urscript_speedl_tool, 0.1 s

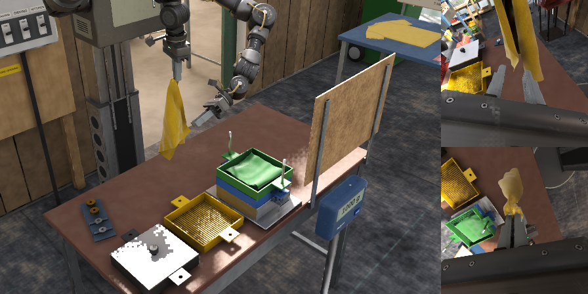R -139 658 1420, -1 100 1, -51 -1 86, 3. L -79 849 1442, -72 39 -57, -39 46 80, 31. Base. Camera 1049, 0 55 83, 100 -1 0

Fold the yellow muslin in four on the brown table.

speedl(in_tool([0.000, 0.000, 0.000, 0.00, 0.00, 0.00]), a=5) # right
rq_move(250) # right
speedl(in_tool([0.003, 0.000, 0.005, -0.01, 0.02, 0.04]), a=5) # left
rq_move(184) # left
set_base([0.000, 0.000, 0.00])
